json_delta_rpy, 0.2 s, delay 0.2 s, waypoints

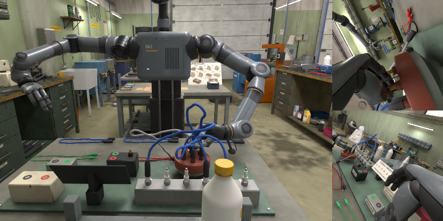R 424 -469 230, 11 41 -91, 74 58 35, 60, tips 17 9 123, 27 85 124, 6 85 124, -13 40 67. L 539 146 123, 83 -54 -15, 51 84 -20, 4, tips 13 -37 123, 24 -57 126, 6 -57 126, -14 -43 56. Base. Camera 1281 106 473, -96 -8 -28, -8 100 -1

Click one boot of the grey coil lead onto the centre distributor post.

{"right": {"position": {"x": 0.2, "y": -0.1, "z": -0.8}, "rotation": {"roll": -0.2, "pitch": -0.2, "yaw": -0.1}, "thumb": {"thumb_x": -0.1, "thumb_y": 0.3, "thumb_z": 0.0}, "index": {"index_x": 0.0, "index_y": 0.7, "index_z": 0.2}, "middle": {"middle_x": 0.0, "middle_y": 1.3, "middle_z": -0.2}, "ring": {"ring_x": 0.0, "ring_y": -0.1, "ring_z": -0.5}}, "left": {"position": {"x": 1.2, "y": 0.8, "z": -4.1}, "rotation": {"roll": 0.0, "pitch": -0.2, "yaw": 0.0}, "grip": 0.00, "thumb": {"thumb_x": 6.0, "thumb_y": -17.0, "thumb_z": -7.0}, "index": {"index_x": -1.0, "index_y": 7.0, "index_z": -4.0}, "middle": {"middle_x": 0.0, "middle_y": 8.0, "middle_z": -6.0}, "ring": {"ring_x": 0.0, "ring_y": 2.0, "ring_z": 4.0}}}
